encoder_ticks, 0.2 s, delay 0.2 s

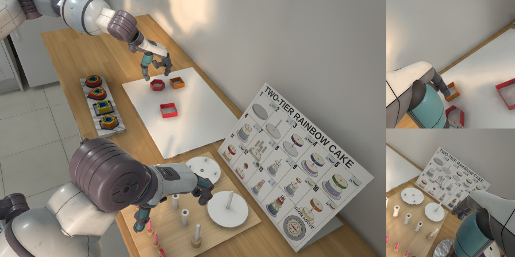R joints 131 100 -60 115 -86 86 -165, 518 -584 1126, 0 0 -100, 100 0 0, 119, tips 21 -14 152, 30 130 154, 6 130 155. L joints 138 39 -95 102 67 -70 62, 833 73 957, 1 0 -100, -99 11 -1, 40, tips 21 -16 153, 21 -99 155, 8 -54 93. Torso joints 287. Base. Camera 339 -887 1711, 42 58 -70, 84 -54 6
3542,3190,1362,3352,1072,3032,176,119,21,-14,152,30,130,154,6,130,155,3613,2490,965,3207,2811,1247,2752,40,21,-16,153,21,-99,155,8,-54,93,287,0,0,2048

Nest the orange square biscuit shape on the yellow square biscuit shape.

3540,3193,1359,3353,1073,3028,176,119,21,-14,152,30,130,154,6,130,155,3577,2424,964,3035,2813,1305,2667,40,21,-16,153,21,-99,155,9,-54,93,289,0,0,2048
